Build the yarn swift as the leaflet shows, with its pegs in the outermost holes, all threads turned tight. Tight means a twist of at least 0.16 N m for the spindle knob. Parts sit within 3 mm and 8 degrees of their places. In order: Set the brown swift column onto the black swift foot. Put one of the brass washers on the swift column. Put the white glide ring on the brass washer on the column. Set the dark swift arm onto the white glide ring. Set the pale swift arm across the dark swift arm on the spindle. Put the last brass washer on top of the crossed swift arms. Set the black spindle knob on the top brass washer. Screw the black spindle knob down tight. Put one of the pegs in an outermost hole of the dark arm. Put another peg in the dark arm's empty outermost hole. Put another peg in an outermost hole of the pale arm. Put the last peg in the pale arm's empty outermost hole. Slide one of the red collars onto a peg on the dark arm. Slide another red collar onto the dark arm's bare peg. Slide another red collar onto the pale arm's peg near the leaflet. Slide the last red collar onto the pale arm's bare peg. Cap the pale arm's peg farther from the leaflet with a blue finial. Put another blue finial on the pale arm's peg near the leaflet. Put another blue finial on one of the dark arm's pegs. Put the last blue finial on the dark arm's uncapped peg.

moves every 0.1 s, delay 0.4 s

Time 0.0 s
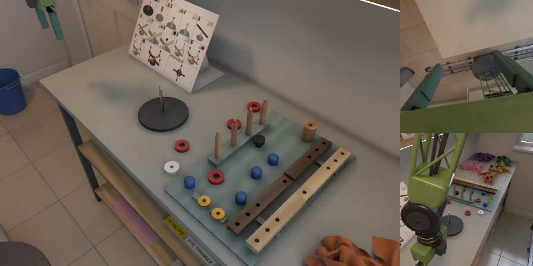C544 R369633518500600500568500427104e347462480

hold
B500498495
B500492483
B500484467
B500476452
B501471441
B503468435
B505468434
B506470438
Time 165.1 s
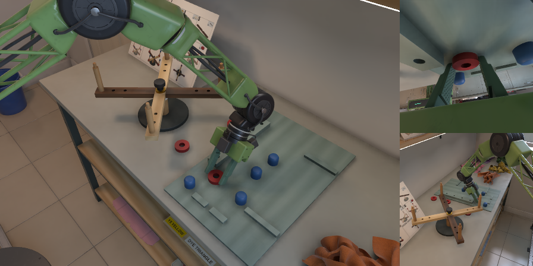C544 R504690400458582461568500427047e449559407

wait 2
R500490501
R498480503
R489473513
R482473524
R476474532
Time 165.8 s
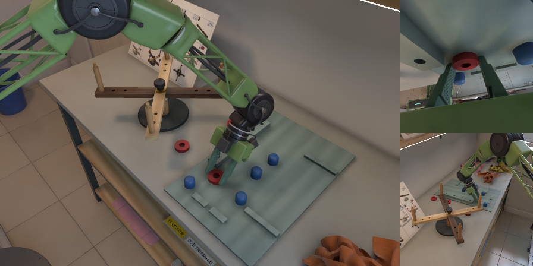C544 R505689400458582461568500427047e448558407

R472477535
R469478536
R468478535
R468479534
R467479534
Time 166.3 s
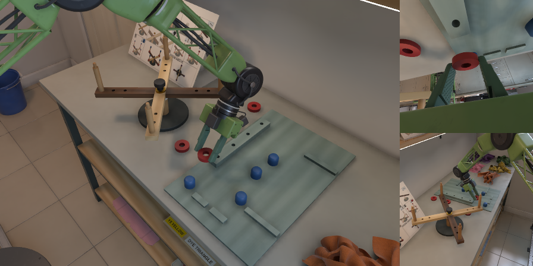C544 R496676411458582461568500427047e441548412

R466478532500500501500
R465478531
R464479530
R463479529
R462478528
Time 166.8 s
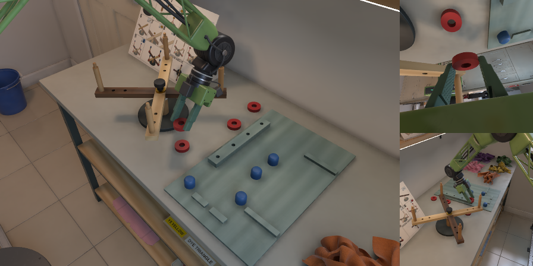C544 R478664431458582461568500427047e427535423

R462478527
R461478527500501501500
R461478526
R461479525
R460479523
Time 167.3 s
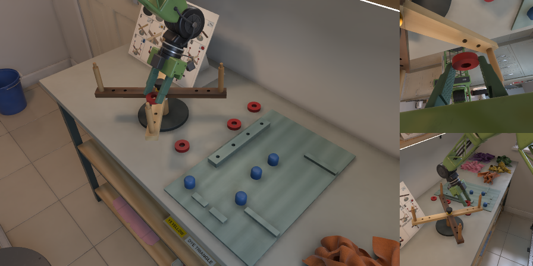C544 R457652447458582461568500427047e411522432

R462480521
R465483519500500501500
R475488513
R485492508
R492495504
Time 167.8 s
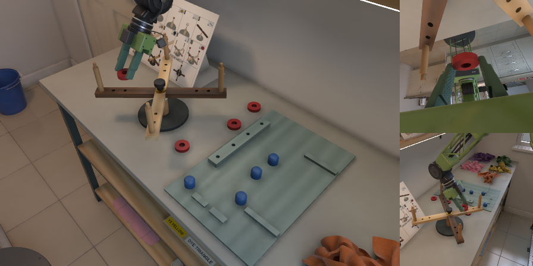C544 R435640461457582461568500426047e394511437

R494497503
R497499502
hold
R500500500
hold
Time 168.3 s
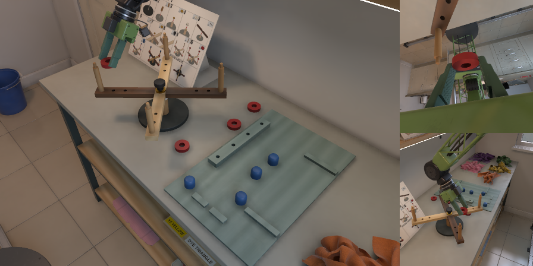C544 R424634467457581461568500426047e384506439

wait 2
R491501506
R481501512
R474502516
R473504516
R479507513
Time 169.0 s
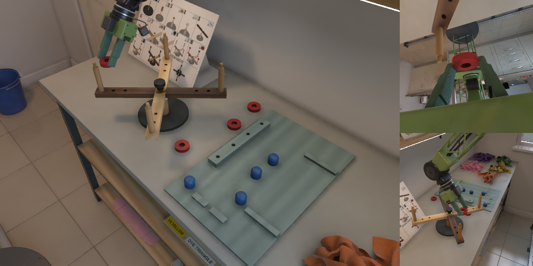C544 R424634467457581461568501426047e384505439

R487509508
R495511503
R499513501
R500514500
R500513500
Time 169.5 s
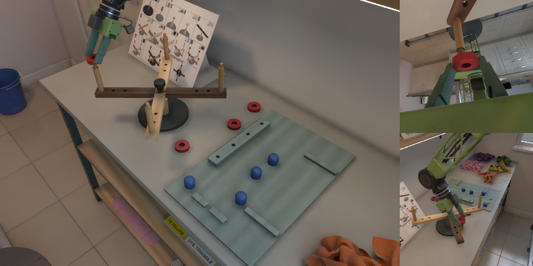C544 R411637475457581460568500427047e378504444

R500508500
R500504500
R500502500
hold
hold
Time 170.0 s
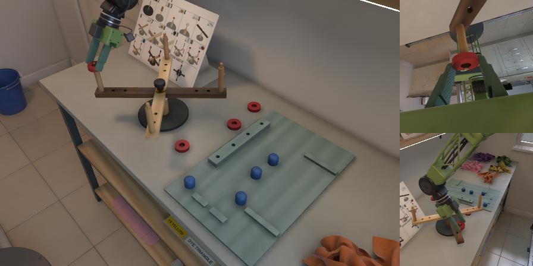C544 R411644476457581461568501426047e380507447

hold
R500510500
R500520500
R500525500
R500525500
R500526500
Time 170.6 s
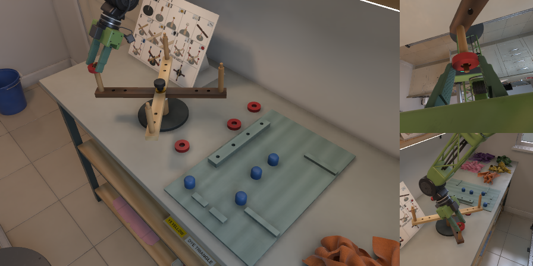C544 R411645476457581461568501426047e381509448

R500526501
R500520500
R500514500
R500508500
R500504500500500500512
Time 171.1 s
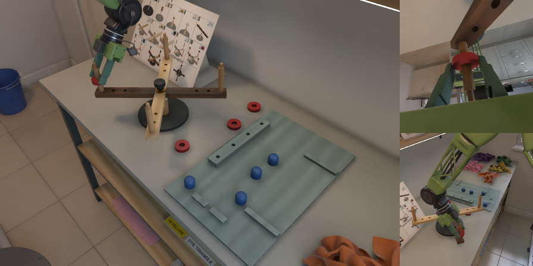C544 R411658476457581461568501426047e386515453

hold
hold
hold
hold
hold
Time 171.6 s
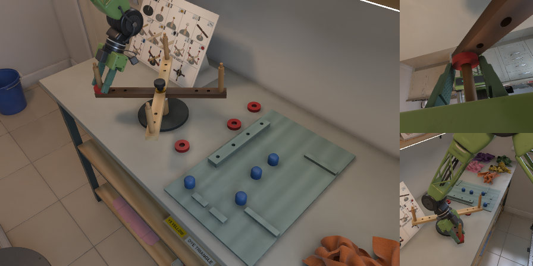C544 R410665476457581461568501426050e389519456

R505490505
R510481510
R513474512
R517470514500501500500
R523466513500505500500
R529465508500508500500
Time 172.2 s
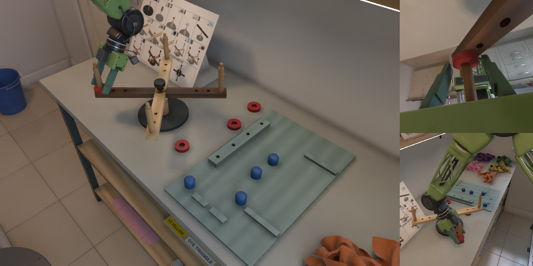C544 R412662477457581461568501426059e389517455

R534471496500510500500
R537480486500511500500
R538489477500513500500
R536495471500514500500
R536500467500513500500
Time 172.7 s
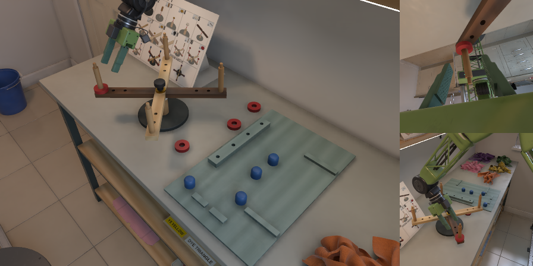C544 R423646483454581464563500422059e389515451

R536503466500512500500
R537504465499511500500
R537502465500511499500
R538503467500511499500
R539503468500511500500
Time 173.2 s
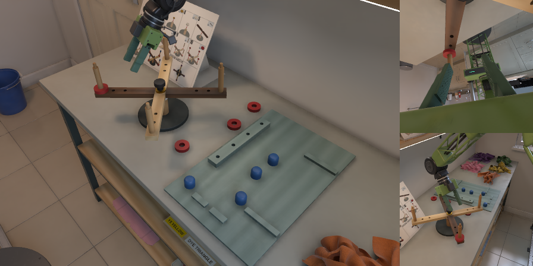C544 R443640470447581476542501409059e400516437

R541504471500512500500
R542503472500513500500
R543503475500514500500
R546504479500513499500
R548504487500512499500
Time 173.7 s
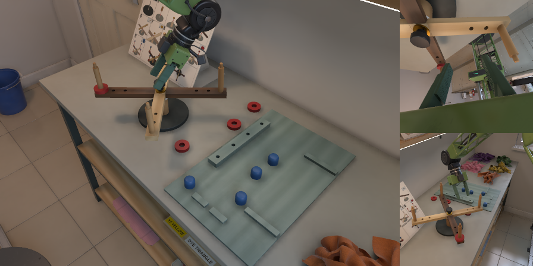C544 R464641451443581488521500402059e414521422

R548503497500511500500
R545505513500510500500
R541506527500510500500
R537512536500512500500
R534520536500513499500
